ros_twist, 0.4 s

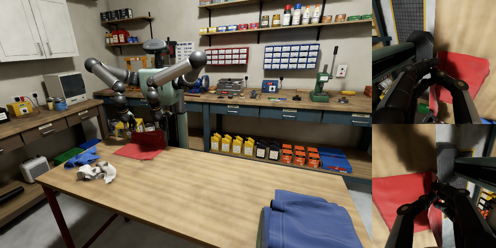R 387 -62 941, -24 0 -97, -97 -3 24, 0, tips 0 -5 142, 23 2 144, 0 12 147, -23 4 144. L 380 189 979, -23 -1 -97, 97 1 -23, 0, tips 0 1 142, 23 2 144, 0 -14 149, -23 1 144. Base. Camera 1333 844 1463, -83 -42 -37, -43 90 -5

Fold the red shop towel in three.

right_twist: {linear: {x: 0.008, y: 0.000, z: -0.053}, angular: {x: 0.00, y: 0.32, z: 0.00}}
right_gripper: {position: 0.000}
right_thumb: {thumb_x: 0.000, thumb_y: 0.000, thumb_z: 0.000}
right_index: {index_x: 0.000, index_y: 0.000, index_z: 0.000}
right_middle: {middle_x: 0.000, middle_y: 0.000, middle_z: 0.000}
right_ring: {ring_x: 0.000, ring_y: 0.000, ring_z: 0.000}
left_twist: {linear: {x: 0.024, y: -0.001, z: -0.071}, angular: {x: 0.00, y: 0.32, z: 0.00}}
left_gripper: {position: 0.000}
left_thumb: {thumb_x: 0.000, thumb_y: 0.000, thumb_z: 0.000}
left_index: {index_x: 0.000, index_y: 0.000, index_z: 0.000}
left_middle: {middle_x: 0.000, middle_y: 0.000, middle_z: 0.000}
left_ring: {ring_x: 0.000, ring_y: 0.000, ring_z: 0.000}
cmd_vel: {linear: {x: 0.000, y: 0.000}, angular: {z: 0.000}}
